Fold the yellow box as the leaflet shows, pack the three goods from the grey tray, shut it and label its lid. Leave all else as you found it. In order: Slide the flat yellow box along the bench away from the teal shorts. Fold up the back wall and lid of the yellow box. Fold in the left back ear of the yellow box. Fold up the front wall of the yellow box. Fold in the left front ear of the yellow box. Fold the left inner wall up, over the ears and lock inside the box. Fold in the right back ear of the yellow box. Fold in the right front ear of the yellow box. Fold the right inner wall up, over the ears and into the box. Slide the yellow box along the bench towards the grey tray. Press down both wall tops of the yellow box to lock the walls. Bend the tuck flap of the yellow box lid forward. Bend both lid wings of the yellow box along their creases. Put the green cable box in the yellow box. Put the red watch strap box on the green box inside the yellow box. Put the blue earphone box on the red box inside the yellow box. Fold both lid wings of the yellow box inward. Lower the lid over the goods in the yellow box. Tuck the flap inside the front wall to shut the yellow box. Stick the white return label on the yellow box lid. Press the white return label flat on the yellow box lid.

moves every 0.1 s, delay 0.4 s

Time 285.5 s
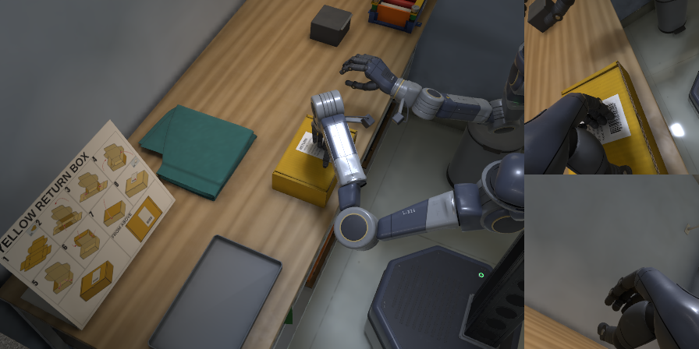C553 R563755532424547545460412525025t515527624i521567625m504567626r488567621l473569609e682786522 L548779480493596471479470407069t515496624i521411626m504412625r488410622l473410609e556748400

L486488462
L486489461
L486488461
L486488462e503490470
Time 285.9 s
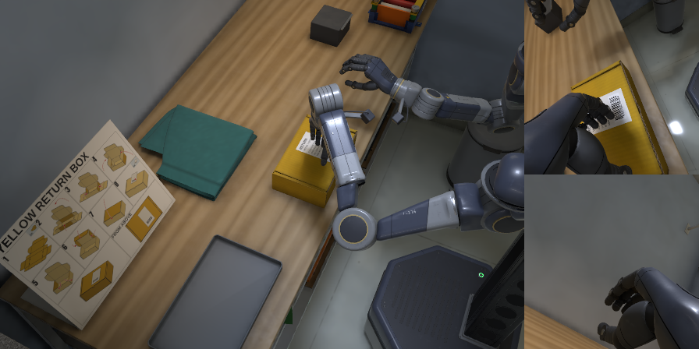C553 R563755532424547545460412525025t515527624i521567625m504567626r488567621l473569609e682787522 L544768472493595470479470407070t515496624i521410626m504410625r488410622l473410609e554743397

L490491471e502488476
L496496486
hold
hold
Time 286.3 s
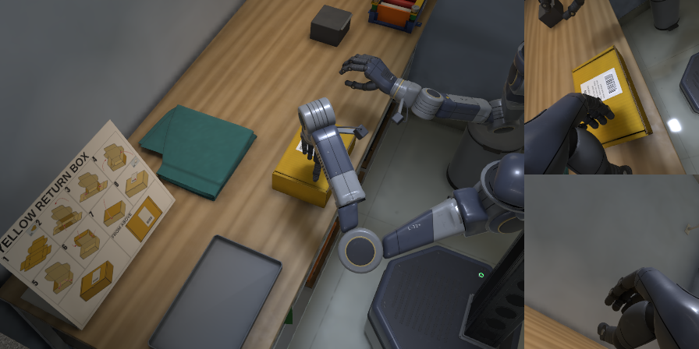C553 R563755532424547545460412525025t515527624i521567625m504567626r488567621l473569609e682786522 L538763455493595470479470407070t515496624i521410626m504411625r488410622l473410609e555742384

hold
hold
R502499499
R502499499 L502499501
